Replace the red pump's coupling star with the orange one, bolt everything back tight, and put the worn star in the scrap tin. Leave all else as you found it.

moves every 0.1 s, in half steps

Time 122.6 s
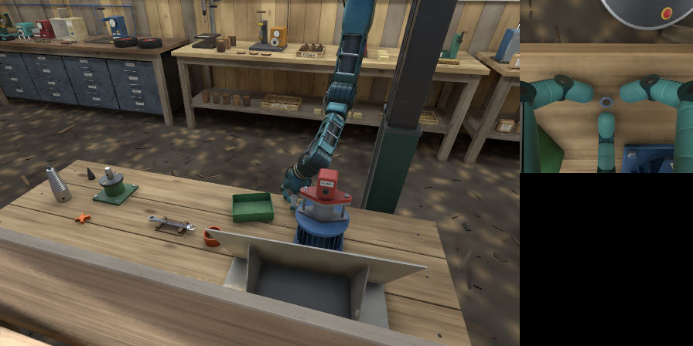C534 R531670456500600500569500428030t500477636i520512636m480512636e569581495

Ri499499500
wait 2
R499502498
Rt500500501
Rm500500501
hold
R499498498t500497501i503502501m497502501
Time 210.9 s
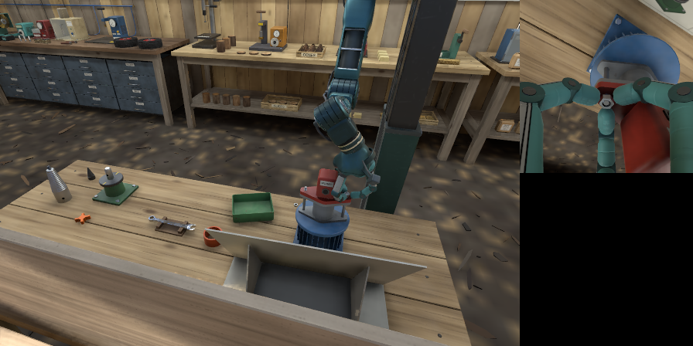C534 R558621408500600501404500529017t500484636i515508637m485509636e564573474

Rt500504500m504498500
Rt500504500i495497500m504498500
Rt500504500i495497500m504497500
Rt500501499i497498498m503499498
Rt500504496i493496493m508496494
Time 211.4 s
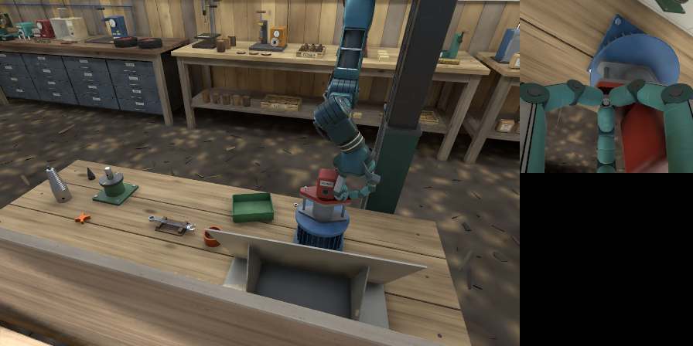C534 R558621408500600501404500529010t500487637i511506638m488507637e564573474

Rt500508492i488493488m512493489
Rt500509493i487493489m513493489
Ri488493491m512493491
hold
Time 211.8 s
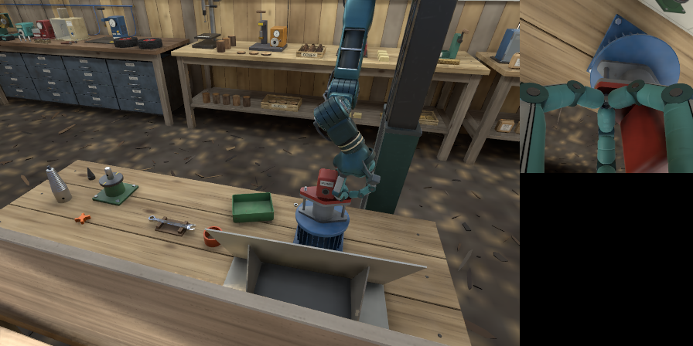C534 R558621408500600501404500529007t500488635i510506635m489506635e564573474

hold
R502496499
R502492499
R500490500
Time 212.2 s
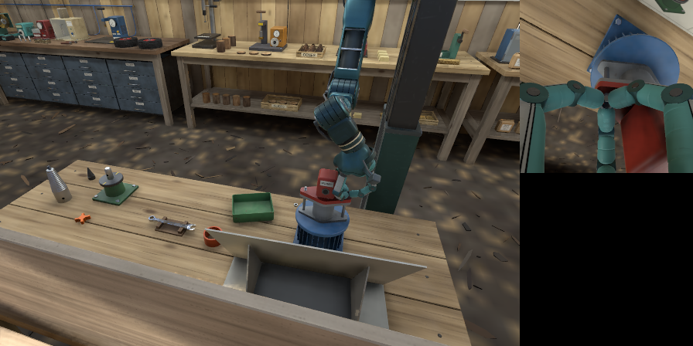C534 R558620408500600501404500529007t500488635i510506635m489506635e564573474

R501490502
R502486499
R502484499
R501482497
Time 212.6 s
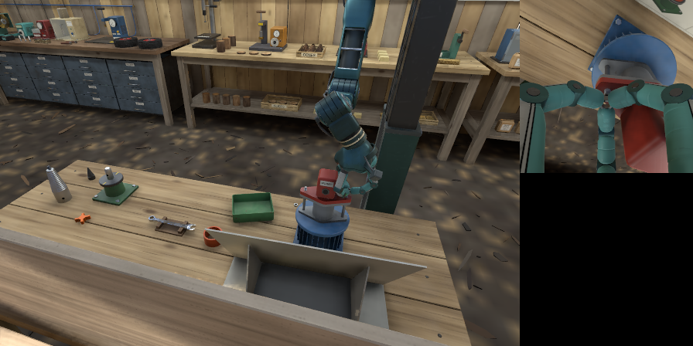C534 R558617408500600501404500529007t500488635i510506635m489506635e564572474

R501484497
R501490497
hold
hold
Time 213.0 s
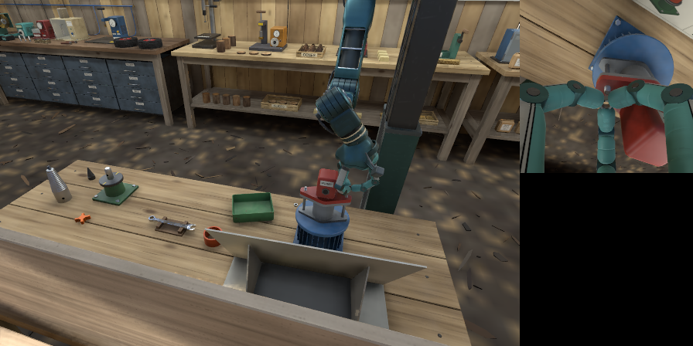C534 R558615408500600501404500529007t500488635i510506635m489506635e563572473

R522490500497494502500
R543484500492488503500
R564510513494486502500
R576544528498484501500
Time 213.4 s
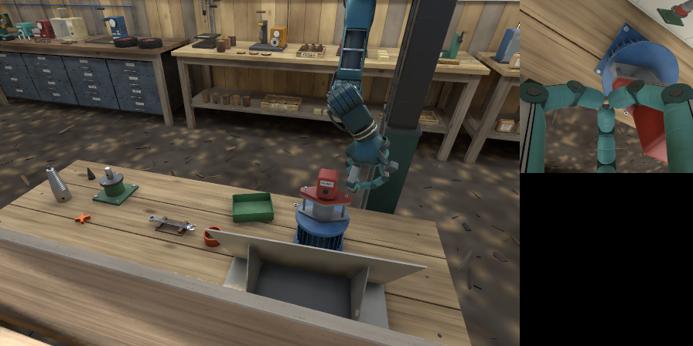C534 R564613408499600497403500524007t500488635i510506635m489506635e567574475

R577572540502488499500
R569584546505496497500
R560592551507502496500
R556596552507506496500
